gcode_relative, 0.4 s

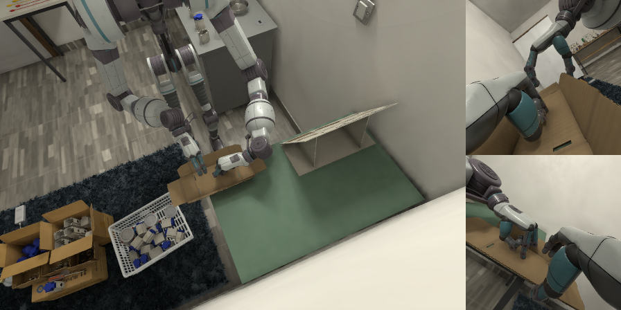R 559 -57 822, 39 4 -92, 92 7 40, 87, tips 21 2 153, 30 109 155, 6 109 154. L 619 7 775, 2 -55 -83, -3 83 -55, 0, tips 30 -54 100, 26 -61 154, 8 -54 93. Base. Camera 1081 0 1820, -45 9 -89, 36 93 -9

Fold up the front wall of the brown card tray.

T1 G91 G1 X53.2 Y1.6 Z1.5 A-0.8 B9.5 C0.3 S70.6
T1 M100 (thumb) -0.2 3.4 0.5
T2 M100 (index) 0.6 1.9 -0.7
